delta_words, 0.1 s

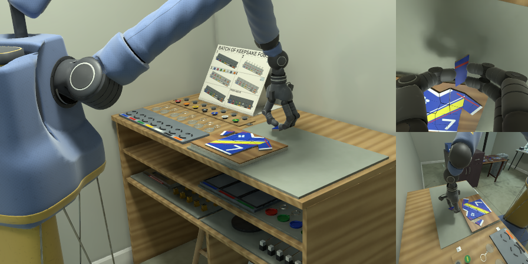R 276 656 1859, 2 100 -2, 66 -3 -75, 17, tips 0 -22 159, 15 18 160, -15 17 160. Base. Camera 1579, -2 33 94, 100 7 0

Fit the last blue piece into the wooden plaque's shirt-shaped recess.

R left 63 away 14 cw 2 tipleft 1 close 15t500503498i500497499m500497499
